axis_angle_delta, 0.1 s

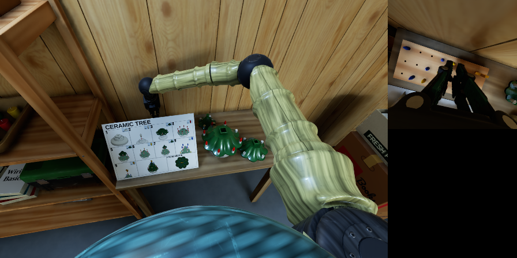R 895 -48 129, 22 -3 -97, -13 -99 0, 11. Base. Head -19 49. Camera 124 -25 847, 62 -21 -76, -32 -95 0

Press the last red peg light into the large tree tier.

position: -2.2 -4.9 0.8; rotation: 0.11 0.79 0.60 1.6; gripper: 0.0
base: 0.0 0.0 0.0
head: 0.2 0.0
